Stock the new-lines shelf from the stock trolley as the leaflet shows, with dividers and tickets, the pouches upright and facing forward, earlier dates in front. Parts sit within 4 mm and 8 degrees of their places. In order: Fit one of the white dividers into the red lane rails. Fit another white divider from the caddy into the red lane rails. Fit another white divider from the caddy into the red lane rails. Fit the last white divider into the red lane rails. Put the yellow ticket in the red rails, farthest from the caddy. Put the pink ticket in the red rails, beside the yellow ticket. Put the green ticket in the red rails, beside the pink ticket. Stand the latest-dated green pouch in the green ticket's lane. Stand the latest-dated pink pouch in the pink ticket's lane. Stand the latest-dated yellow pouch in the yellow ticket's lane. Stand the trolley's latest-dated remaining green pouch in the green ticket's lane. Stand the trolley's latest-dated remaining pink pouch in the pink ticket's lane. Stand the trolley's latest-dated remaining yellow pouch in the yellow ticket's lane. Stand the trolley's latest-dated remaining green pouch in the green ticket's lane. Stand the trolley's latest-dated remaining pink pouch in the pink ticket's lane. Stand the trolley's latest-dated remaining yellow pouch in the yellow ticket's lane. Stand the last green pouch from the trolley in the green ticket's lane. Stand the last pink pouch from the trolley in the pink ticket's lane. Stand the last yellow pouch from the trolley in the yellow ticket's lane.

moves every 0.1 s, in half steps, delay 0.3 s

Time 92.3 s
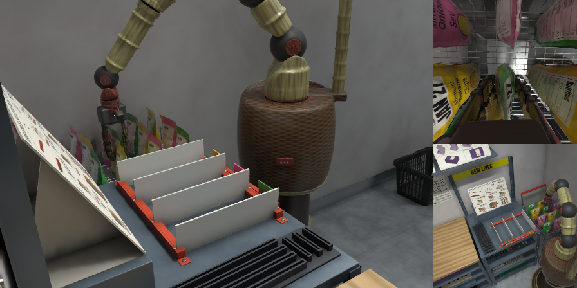C523 R405653589500600500581500558046e475506599

hold
hold
hold
R501492501
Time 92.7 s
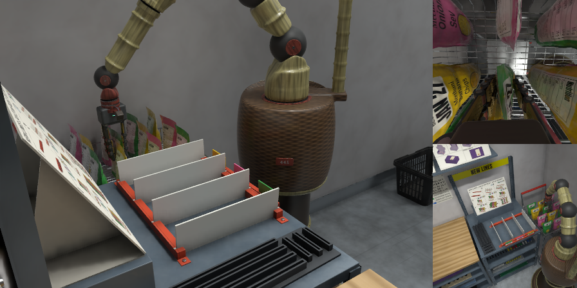C523 R405653589500600500581499558031e475506599

R501472501
R503446503
R501408501
R504380502
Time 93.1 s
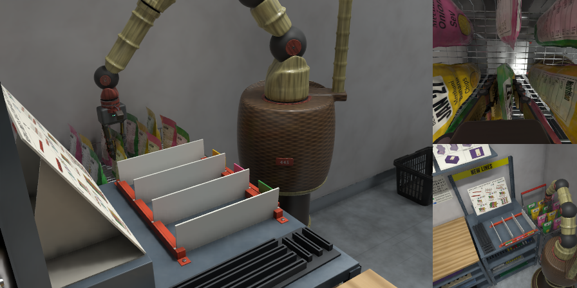C523 R404650589500600500581499558028e476505599

R503360500
R504356502
R503354497
R510360488
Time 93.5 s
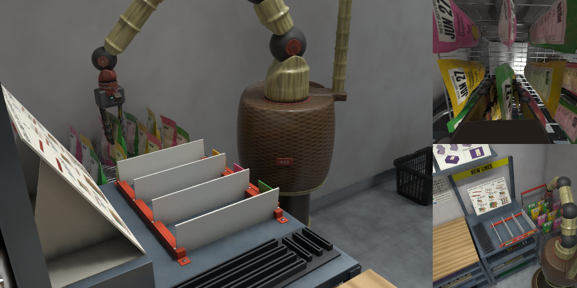C523 R405630589500600500581500558028e485492601

R528382454
R548410420
R562446390
R565470379
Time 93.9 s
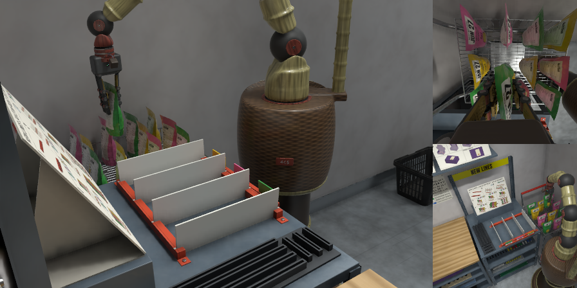C523 R406603585499600500581500558028e497479601

R569486378
R569486378
R569488378
R569488375
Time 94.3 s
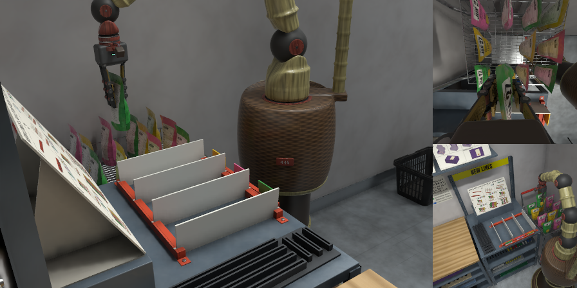C523 R421596559500600501581500558028e506474592

R569492375
R569494375
R569496375497498500500
R568496373
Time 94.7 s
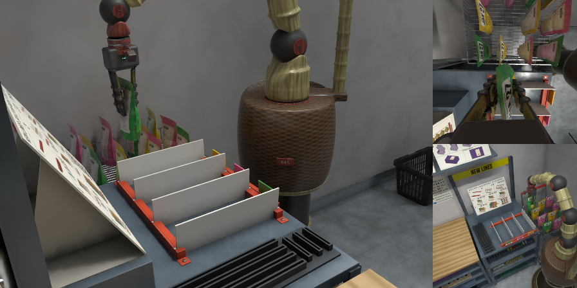C523 R434594533500600501581500558028e512473583

R568496373
R568496373
R569496375
R569496375
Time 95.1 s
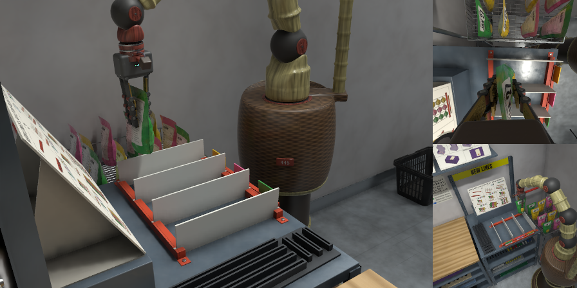C523 R446594511500600501581500559028e516475572

R569498375
R568498373
R568500376
R565506382
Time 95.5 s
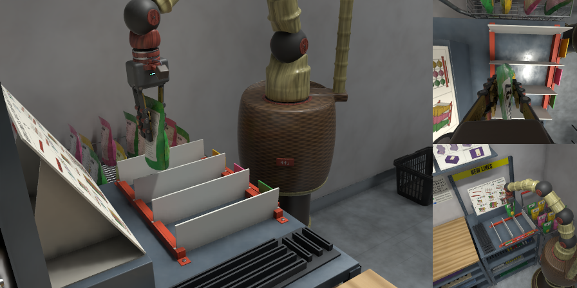C523 R461594482500600501581500559028e519479559

R553534404
R538566435
R519588468
R506590489
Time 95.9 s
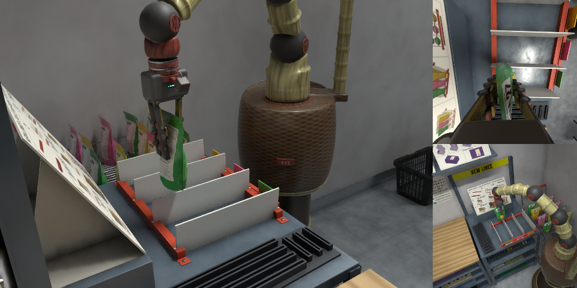C523 R472597461500600501581500559028e522487546

R501578501
R501560504
R501530504
hold
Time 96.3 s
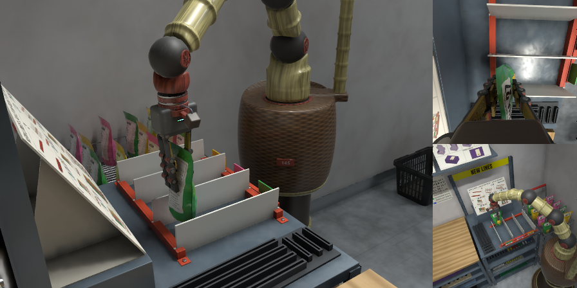C523 R474615457500600500581500559028e520496539

R501496501
hold
hold
hold
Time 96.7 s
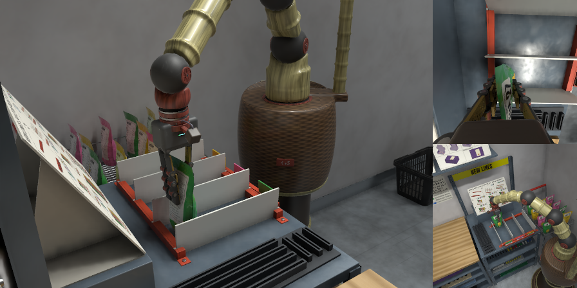C523 R474619457500600500581500559028e519497538

R503496503
hold
R504496502
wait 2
R503494503
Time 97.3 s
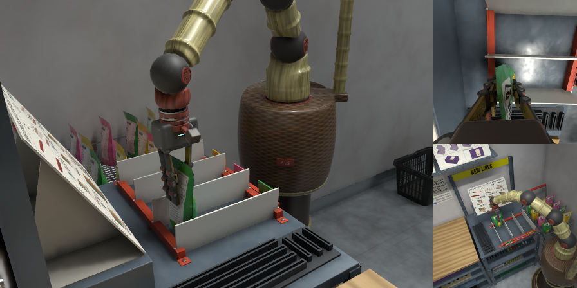C523 R474619457500600500581500559028e519497538

hold
hold
hold
hold
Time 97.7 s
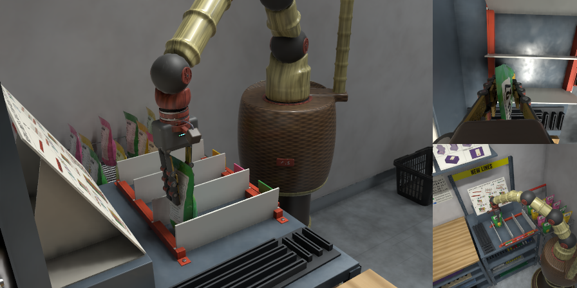C523 R474619457500600500581500559028e520497538

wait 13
R501504501
R503514500
R504526502
R504526502
R503520503
R501508501
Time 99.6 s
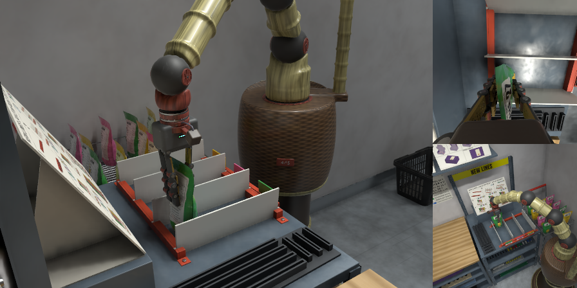C523 R474621457500600500581500559028e519499537

R501502501
R501500501500500500514
hold
hold
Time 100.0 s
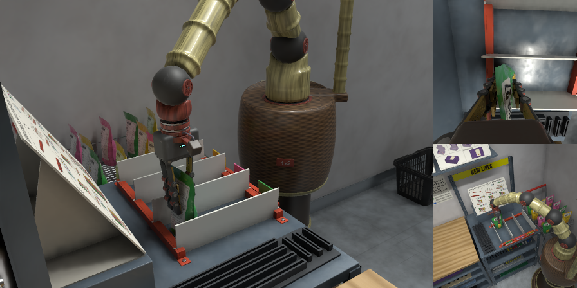C523 R474626457500600500581500559028e519501536

hold
hold
R503496503
hold
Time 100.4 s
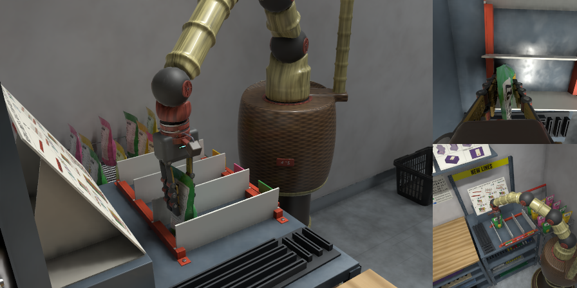C523 R474626456500600500581500559037e518501536

hold
hold
hold
R503492503
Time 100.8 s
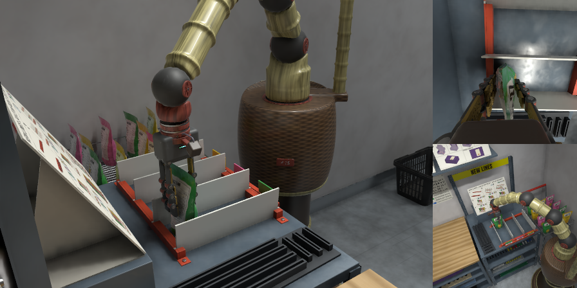C523 R474626457500600500581500559042e518501536

R503474503
R503446503500500500504
R501408501
R500382506
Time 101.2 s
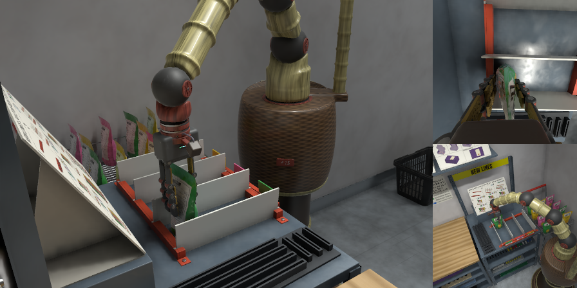C523 R474625457500600500581500559042e519500536

R486376524
R469390546
R444438577
R425486601
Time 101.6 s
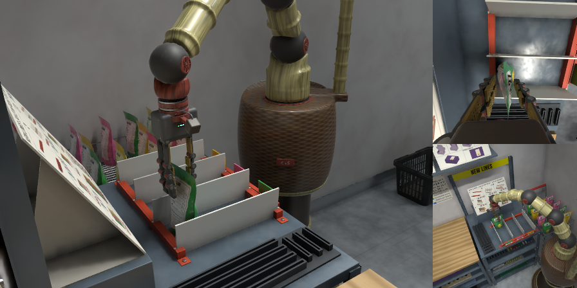C523 R474607457500600499581500559044e521490543

R413516615
R413520615
R417518613501502501500
R418518615
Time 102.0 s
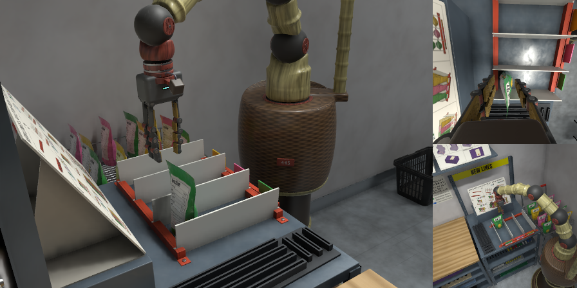C523 R461597473500600499581500559046e517484553

R418518615
R417518613
R416518612501502501500
R416518612
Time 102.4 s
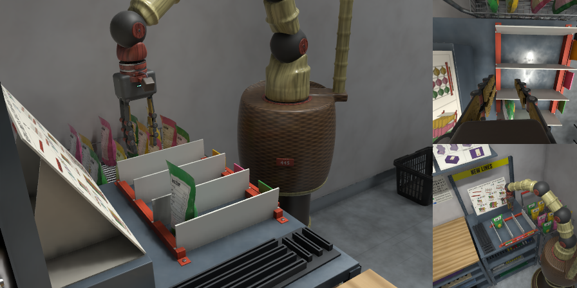C523 R442602499501600499581500558046e510483563

R417518613
R417516613
R417518613
R416518612501502501496
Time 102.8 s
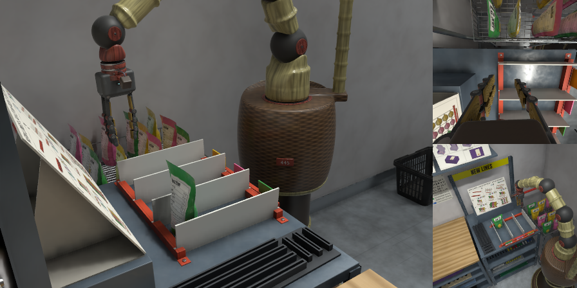C523 R426606519501600500582500557046e501485572

R416518612
R416518612
R417518613
R417516613
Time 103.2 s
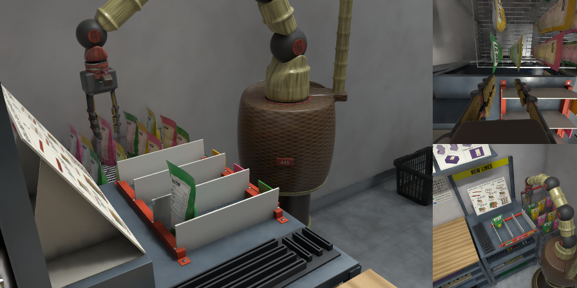C523 R406611544501600500582500557046e490489581

R417516613500502503500
R417518610
R417518610
R417518610
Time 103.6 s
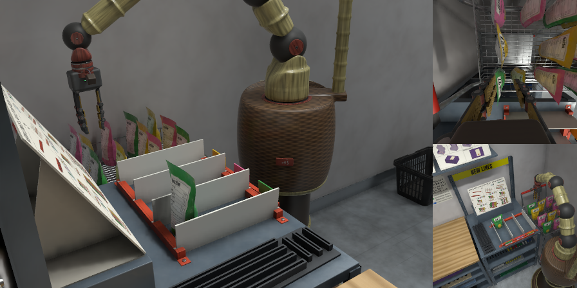C523 R391615564501600500582499557042e479496591

R420516608
R426514599501502501504
R442510579
R463508554
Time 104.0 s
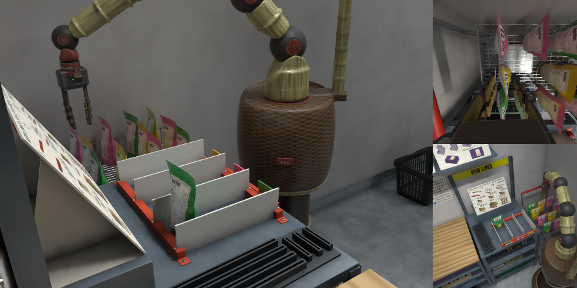C523 R372620589501600499583500556042e468508601

R484500526
hold
hold
R503498500
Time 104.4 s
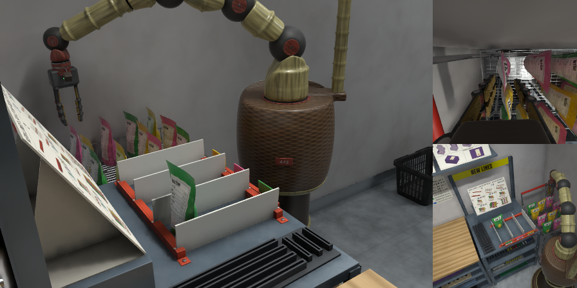C523 R363622601501600500583499555046e462517607

hold
hold
hold
hold
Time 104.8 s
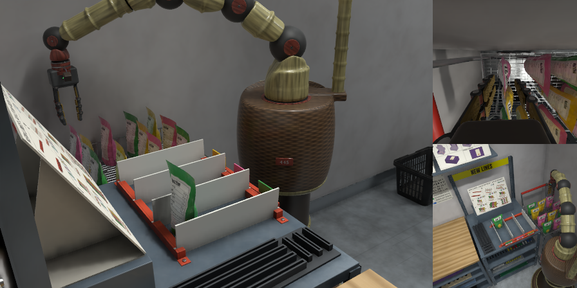C523 R363622601500600500583500555046e462517607

hold
hold
hold
R503496500
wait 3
R504516502
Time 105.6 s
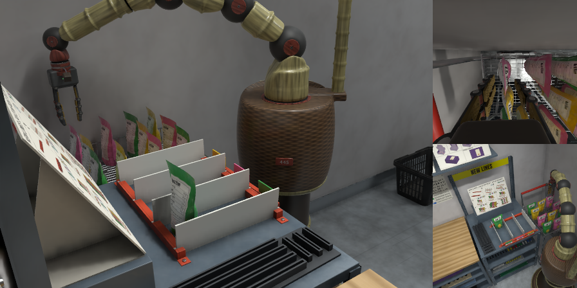C523 R363622601500600500583500555046e462517606

R504538502
R504560502
R501566501
R501574501
R504574502
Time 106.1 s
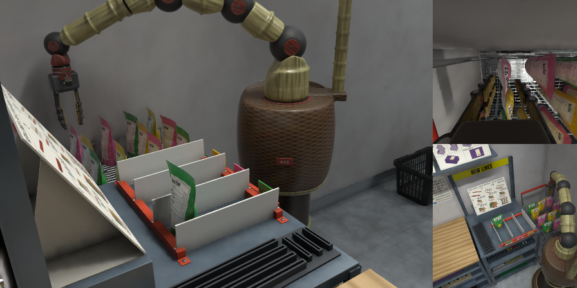C523 R363631601500600500583500555046e461520606

R504566502
R504554502
R501542501
R501534501500500503481
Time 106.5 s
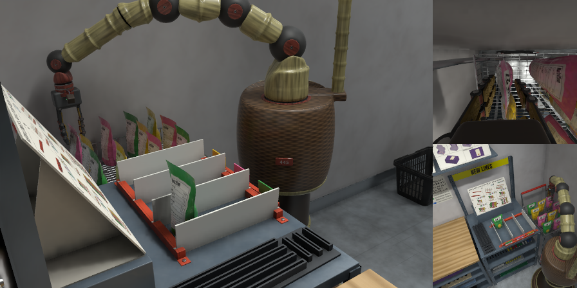C523 R363646601501600500583499555046e458529606

R501520501
hold
R503494500500500500500
hold
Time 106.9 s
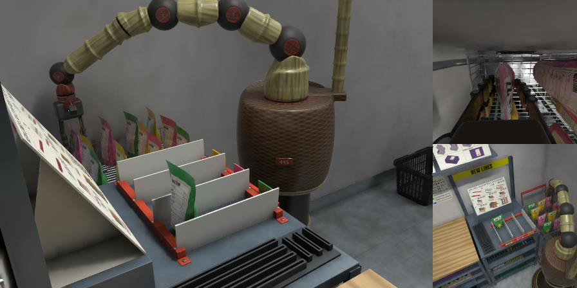C523 R363653601500600500583500555046e456533606

hold
R503496503
hold
R503492503
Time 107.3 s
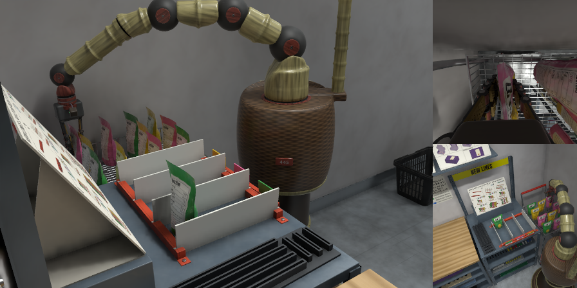C523 R363653601500600500583500555028e456534606

R503472500
R503446500
R503406500
R504380502
R503360503
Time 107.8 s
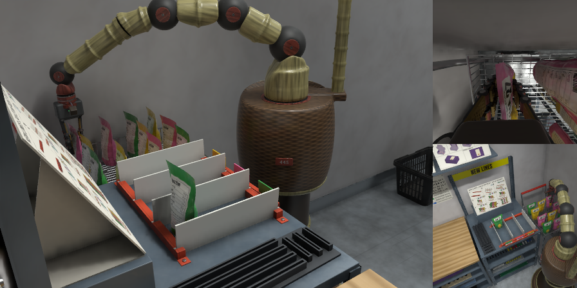C523 R363646601500600500583500555028e457530606

R504356502
R506354500
R514358492
R542378469
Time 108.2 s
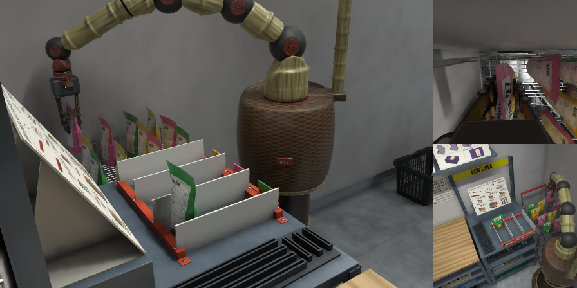C523 R363619601499600500583500555028e463516606

R570404443
R593438421
R605464413
R609482409500498497500
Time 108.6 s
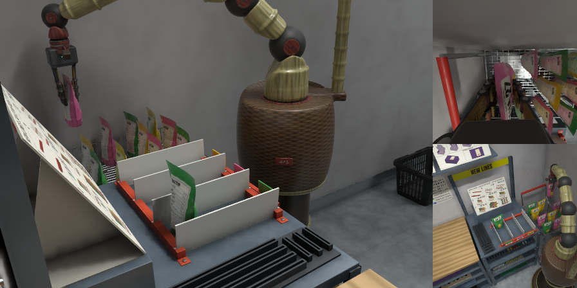C523 R370599595499600500583501555028e472500604

R608482410
R608482410499498499500
R609480412
R610480410
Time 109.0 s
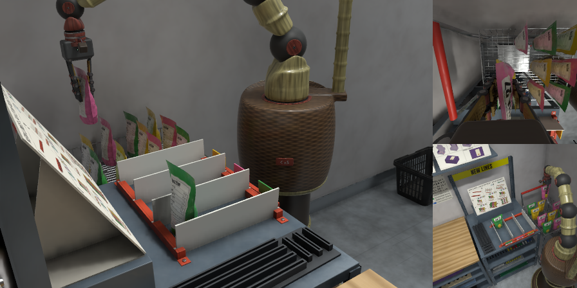C523 R393593574499600501583500556028e488485596

R609480409
R604482406500498497500
R599484401
R593486394
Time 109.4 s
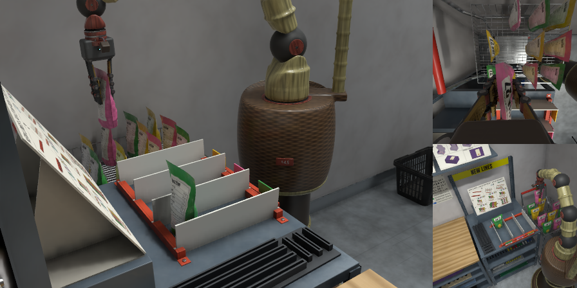C523 R412590558499600500583501556028e503476590

R587488388
R577492384499498499500
R570496379
R566496375
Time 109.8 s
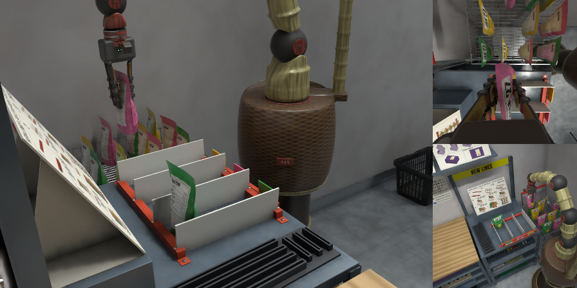C523 R433588533499600501582500557028e513472584

R565496373
R562496373497498500500
R561500375
R558516383
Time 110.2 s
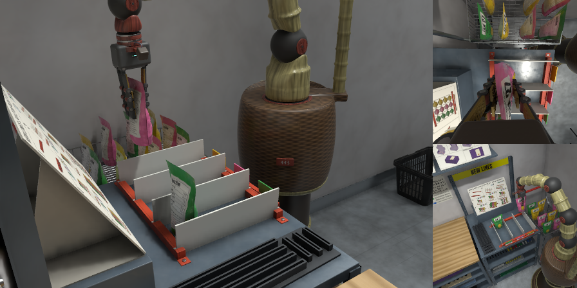C523 R446588508500600501582500558028e517473573

R550538401
R533566436
R517586468
R505596490
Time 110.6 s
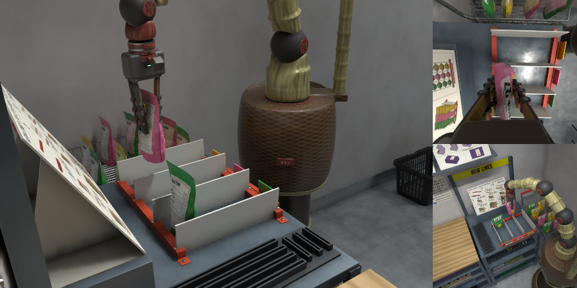C523 R457593486499600501581500558028e518479561

R500594500
R500578503
R503558503
R501528501
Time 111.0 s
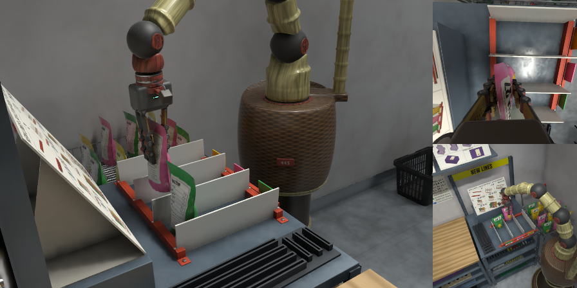C523 R458613483500600501581500559028e515486554

R503508503
hold
hold
R501496501
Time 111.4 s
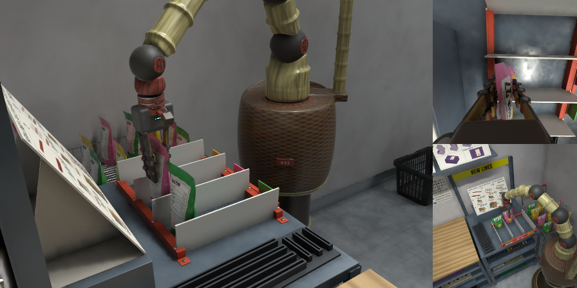C523 R458619483500600500581500558028e513490552

hold
hold
R501496501
hold
hold
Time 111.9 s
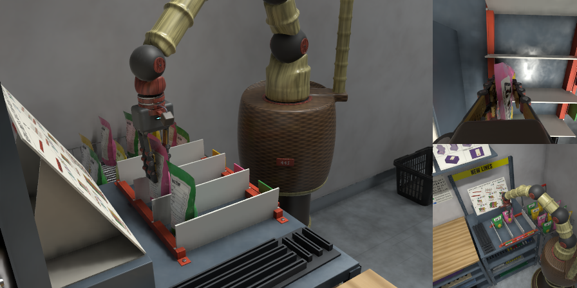C523 R458619483500600500581500558028e513490552

R500504503
R499514501
R499524501
R501526501
R503522503
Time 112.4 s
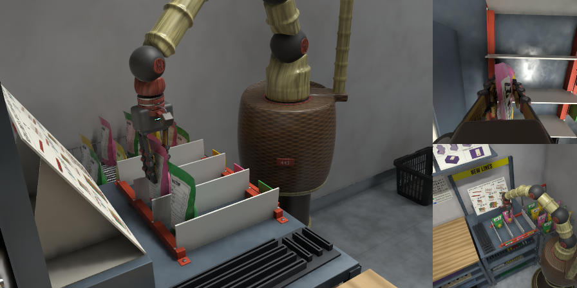C523 R457621483500600500581500558028e512491551

R503510503
R501500501
R503500503500500500514
hold
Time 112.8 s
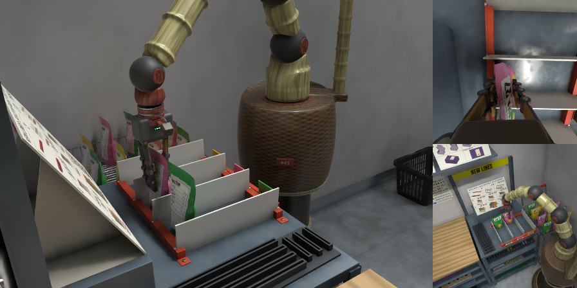C523 R457626483500600500581500558028e511493550

hold
hold
hold
hold
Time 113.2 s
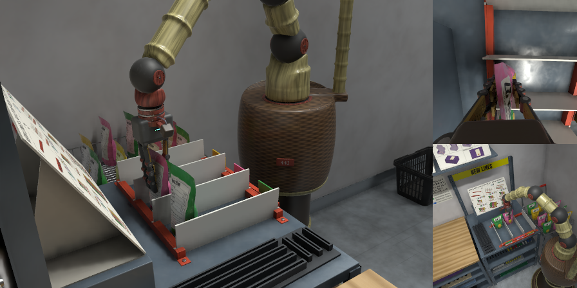C523 R457626483500600500581500558031e511493550

hold
hold
hold
hold
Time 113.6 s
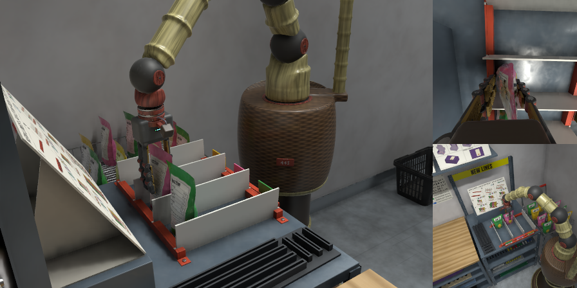C523 R457626483500600500581500558042e511493550

R503494503
hold
hold
hold
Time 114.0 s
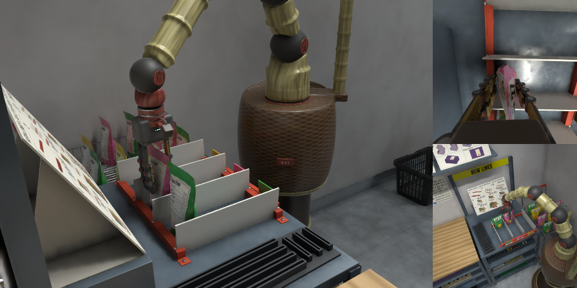C523 R457626483500600500581500558042e511493550

hold
R503474500
R503446500500500500504
R501406501
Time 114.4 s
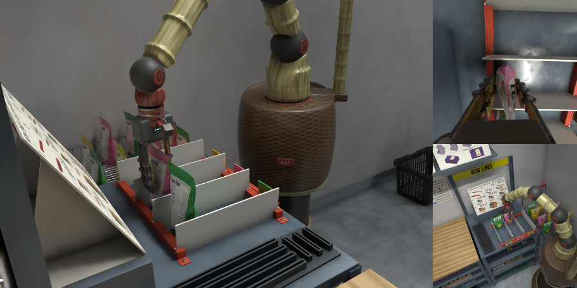C523 R457626483500600500581500558042e511493550

R503384509
R498372527
R494382552
R487422592
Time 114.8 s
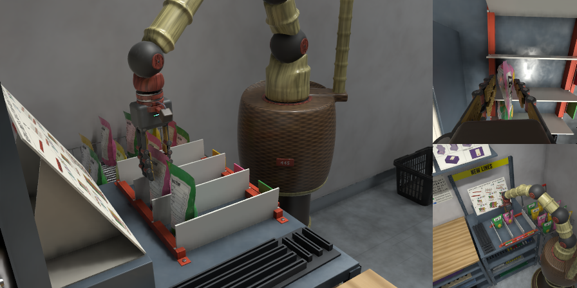C523 R457610484500600500581500558042e515486555

R480464622501502499500
R477494642501504499500
R477498642501504499500
R477498642501504499500
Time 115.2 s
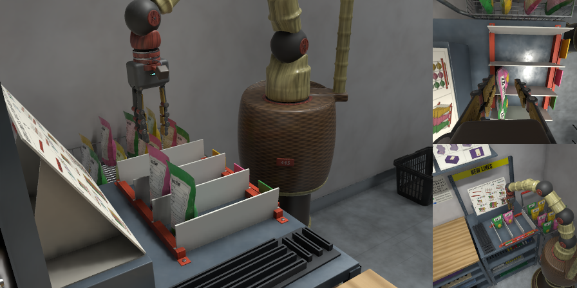C523 R454594503500600500582500558046e519475568

R477498642501504501500
R477498642503504500500
R477498642503504500500
R477498642503504500500
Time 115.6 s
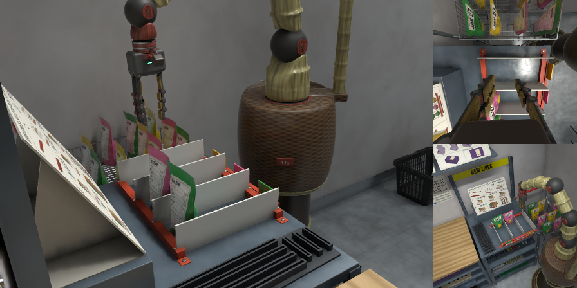C523 R449594528500600499583501555046e522469583

R478500644503504500500
R477498642503504500500
R477500642503504500500
R477502642501504501500
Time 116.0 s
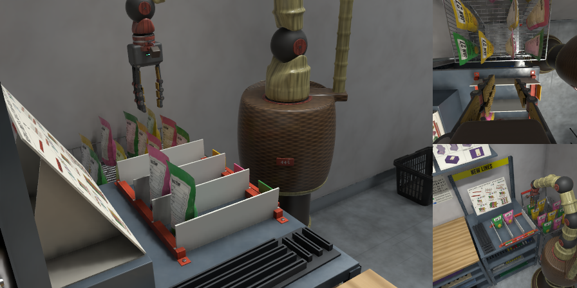C523 R444594556500600499585500553046e524466594

R477508642503504500500
R477518642503504500500
R477532637503504500500
R479548632504504502500
